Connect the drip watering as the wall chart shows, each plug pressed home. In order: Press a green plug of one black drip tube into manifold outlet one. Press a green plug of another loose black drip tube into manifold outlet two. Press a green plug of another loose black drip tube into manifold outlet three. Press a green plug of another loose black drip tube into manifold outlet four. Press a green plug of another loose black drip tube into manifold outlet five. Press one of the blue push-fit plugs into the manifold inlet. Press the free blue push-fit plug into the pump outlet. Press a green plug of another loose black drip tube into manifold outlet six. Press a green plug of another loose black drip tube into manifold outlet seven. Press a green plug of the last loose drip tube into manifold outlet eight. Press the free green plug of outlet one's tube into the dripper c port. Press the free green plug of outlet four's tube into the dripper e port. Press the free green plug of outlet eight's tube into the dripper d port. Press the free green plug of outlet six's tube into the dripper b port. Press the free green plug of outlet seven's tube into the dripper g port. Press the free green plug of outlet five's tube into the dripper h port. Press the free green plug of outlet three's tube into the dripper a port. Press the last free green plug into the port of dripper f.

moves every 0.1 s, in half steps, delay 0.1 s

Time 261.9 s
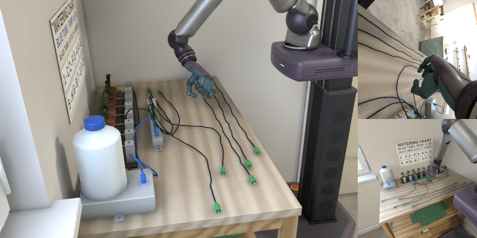C526 R516631565484591461594502466011t517529606i517566607m506543574r490540566l479539560e554518576

R512524652562462485500
R510526652562462489500
R508528652564464491500e489568432
R506532652564464495500e495598402
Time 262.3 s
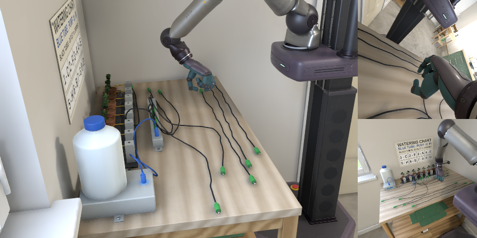C526 R519635593498600493599501489011t517529606i517566607m506543574r490540566l479539560e551525570

R504534648562464499500e503628382
R499534636554466503500e507642390
R497532620546472506500e505636418
R495528596532480504500
